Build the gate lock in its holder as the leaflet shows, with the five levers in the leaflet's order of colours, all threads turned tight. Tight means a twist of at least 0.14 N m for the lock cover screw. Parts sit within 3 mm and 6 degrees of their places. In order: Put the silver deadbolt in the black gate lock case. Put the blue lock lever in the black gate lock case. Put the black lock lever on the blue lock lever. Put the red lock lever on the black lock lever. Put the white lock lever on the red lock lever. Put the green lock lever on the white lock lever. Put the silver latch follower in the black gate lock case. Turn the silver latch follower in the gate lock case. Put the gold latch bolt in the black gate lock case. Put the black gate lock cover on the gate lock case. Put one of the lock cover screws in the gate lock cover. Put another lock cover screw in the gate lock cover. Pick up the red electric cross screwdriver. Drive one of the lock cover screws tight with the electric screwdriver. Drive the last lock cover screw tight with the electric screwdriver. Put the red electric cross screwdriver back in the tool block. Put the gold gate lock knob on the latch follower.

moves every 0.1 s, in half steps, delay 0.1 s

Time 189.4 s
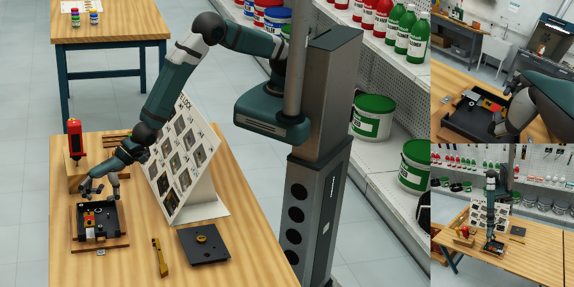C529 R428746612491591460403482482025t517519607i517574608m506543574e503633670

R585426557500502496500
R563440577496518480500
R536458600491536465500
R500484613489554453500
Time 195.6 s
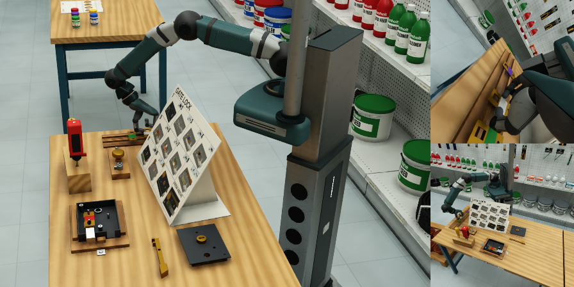C529 R448762744502596472600500508014t518526607i518566608m506544565e486654734

hold
hold
R498482501498498501500
R494466501496492506500
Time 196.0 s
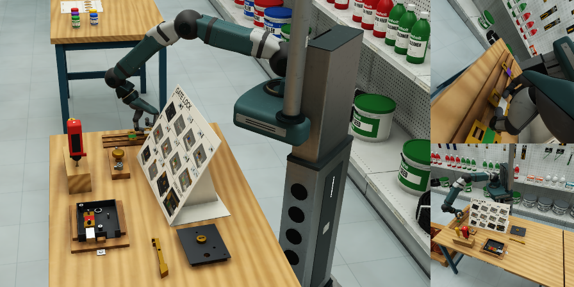C529 R449762744502596472600500508014t518526607i518566608m506544565e486654734

R478458499484474520500
R461458499474452535500
R449460498469436544500
R446462497471428545500
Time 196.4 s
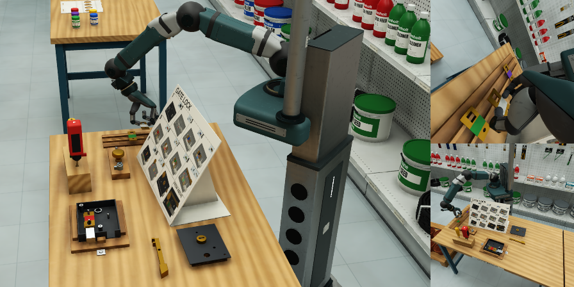C529 R444754743495592462595516526014t518526607i518566608m506544565e488646733

R446468495475424543500
R444476496481422543500
R443486494486420543500
R443490494491418541500
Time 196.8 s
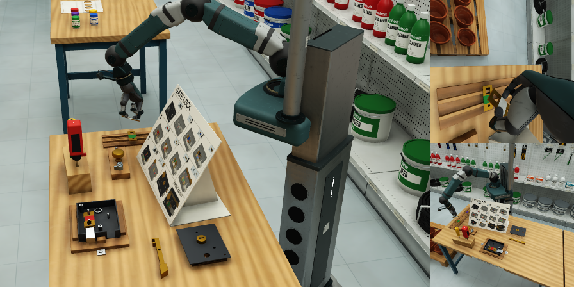C529 R432747742494581441559550563014t518526607i518566608m506544565e491638732

R442496492495416539500
R442500492500416537500
R443500489505414537500
R443500488511412537500
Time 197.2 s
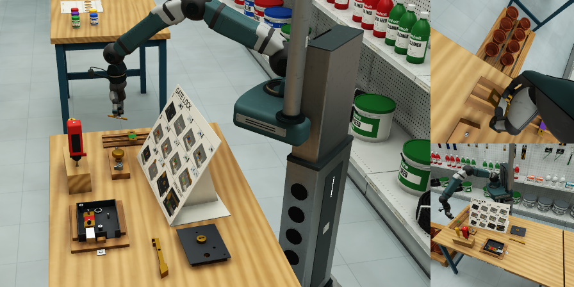C529 R420746740510579439497562579014t518526607i518566608m506544565e491637731

R442502486515412535500
R441506484520414533500
R441512484525414533500
R442518481531414532500
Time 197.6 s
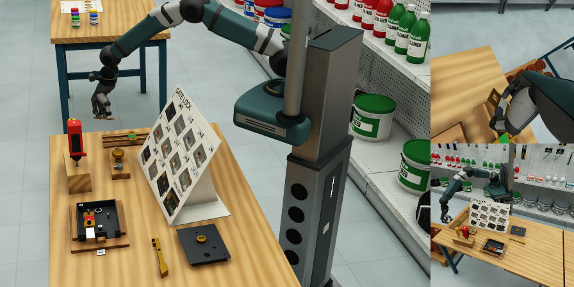C529 R408746738523588459436545562014t518526607i518566608m506544565e490638728

R443528479536416533500
R443536479539418531500
R444544476543420529500
R449548476545426529500
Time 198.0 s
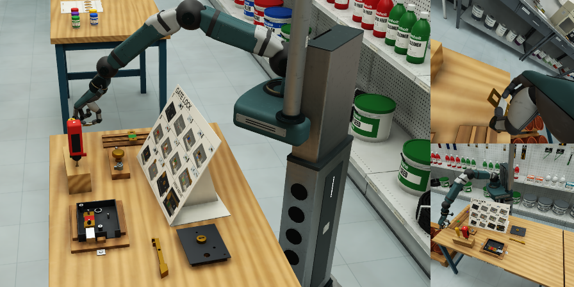C529 R396752735516599497403516517014t518526607i518566608m506544565e487644724

R462548482538446523500
R476542489524466516500
R488532492512484508500
R496522495
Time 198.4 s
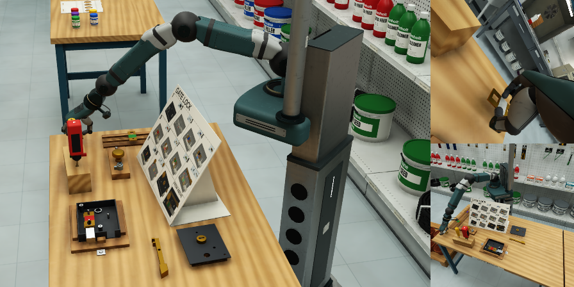C529 R386761733496596526402501478014t518526607i518566608m506544565e483653721

Rt499501499
R502504499
R502500499500500500500
hold
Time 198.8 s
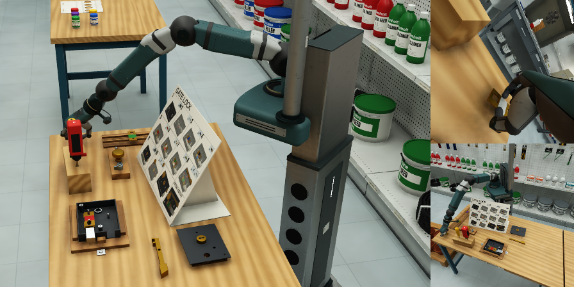C529 R385764732494596527403500476014t517526607i518565608m506544565e483655721

R500502500
R501510502
R501518502
R500520500
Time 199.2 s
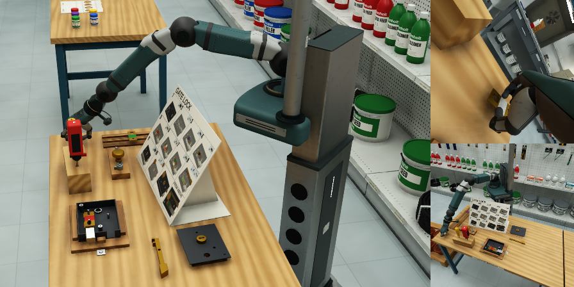C529 R386765732494596527403501476014t517526607i518565608m506544565e483656721

R500516500
R500510500
hold
hold
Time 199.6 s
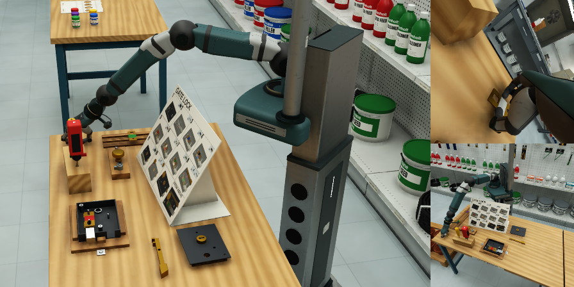C529 R385768732494596527403501476014t517526607i518565608m506544565e482659721

R500500500491512499500
R501500502480526498500
R502500504469542498500
R501502502461552499500
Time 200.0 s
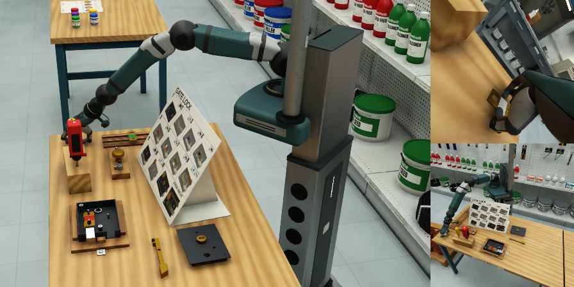C529 R386768732498599515400499493014t517526607i518565608m506544565e482659722

R501502502458556503500
R501502502457558507500
R503502503457558512500
R503502503461554515500
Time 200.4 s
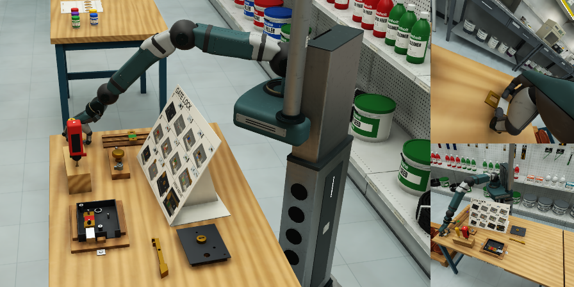C529 R386769731495599488405499530014t517526607i518565608m506544565e482659723

R503502503468544516500
R503502501475532513500
R500502500486518508500
R500502500
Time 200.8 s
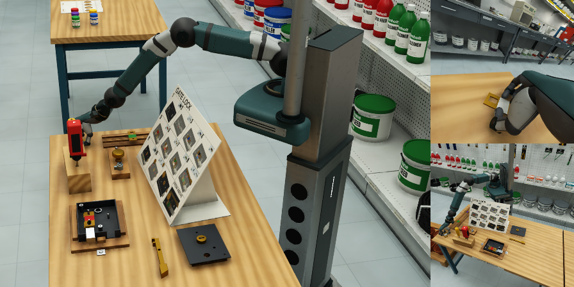C529 R386769731480593470417500556014t517526607i518565608m506544565e483657724

hold
hold
R500498500
R500494500
R500490500
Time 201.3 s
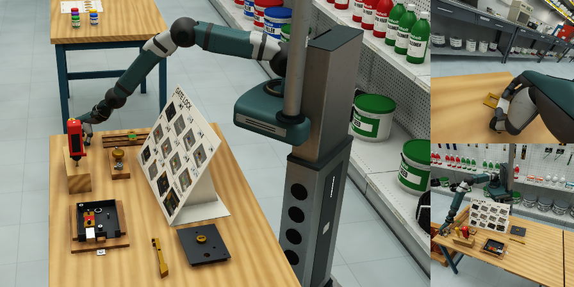C529 R386768731479593470418500557014t517526607i518565608m506544565e483657724

R500488500
R500488500
R500490500
hold
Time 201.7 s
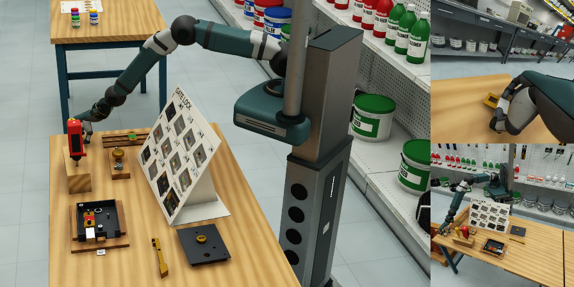C529 R386766731479593470418500557014t517526607i518565608m506544565e483656724

hold
hold
R499482498
R499460494500498500500
R498430479500496500500
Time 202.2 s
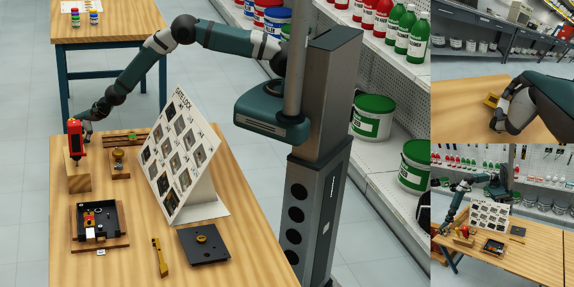C529 R386765731479593470418500557014t517526607i518565608m506544565e483654724

R497406462499494498500
R497388451500492500500
R497384447500490500500
R498382444499490498500
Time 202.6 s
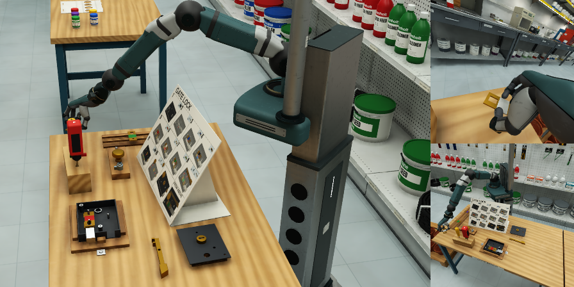C529 R385743723480593469415499553014t517526607i518565608m506544565e489636719

R498382444499490498500
R499382442500490500500
R501384441500490500500
R502390434500490500500
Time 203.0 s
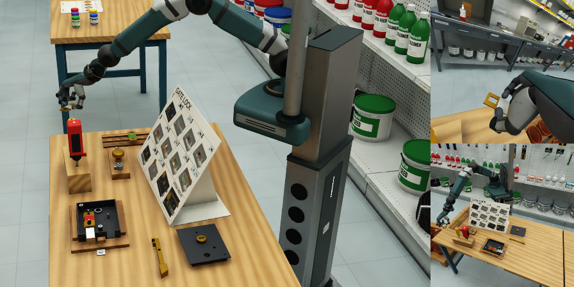C529 R385721712482593468412499548014t517526607i518565608m506544565e495626715

R502396423499488498500
R506414406499484498500
R509432389500482500500
R515452378500480500500
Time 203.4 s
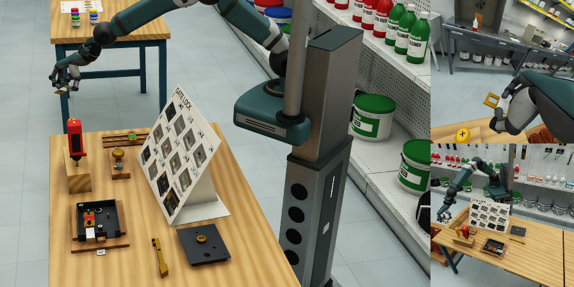C529 R386700696485593467408500540014t517526607i518565608m506544565e502617709

R522468373500478500500
R527484371500478500500
R532494371500478500500
R536506371500478500500
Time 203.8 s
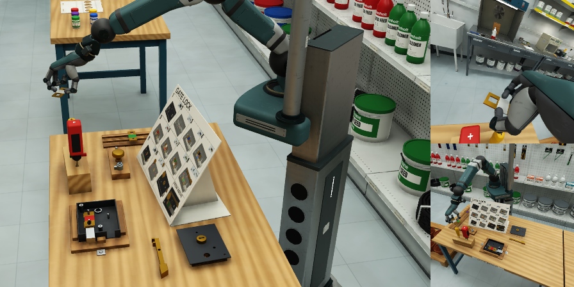C529 R390692671490593465403499525014t517526607i518565608m506544565e505614700

R540516374500480500500
R544532379499480498500
R546546385500480500500
R546566398500482500500
